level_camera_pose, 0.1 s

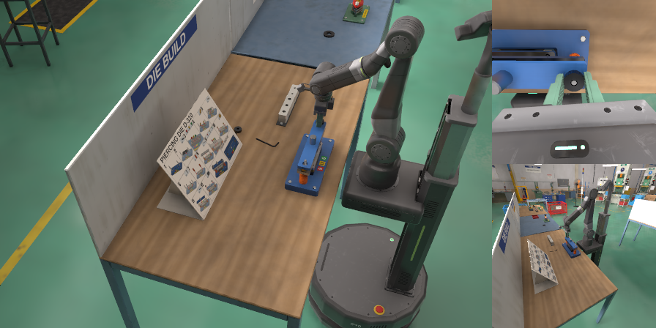R 271 1350 1538, 0 100 0, 24 0 97, 31. Base. Camera 1493, -1 72 70, 100 2 0
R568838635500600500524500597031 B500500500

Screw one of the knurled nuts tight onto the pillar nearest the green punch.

R568837635500600500524500597042
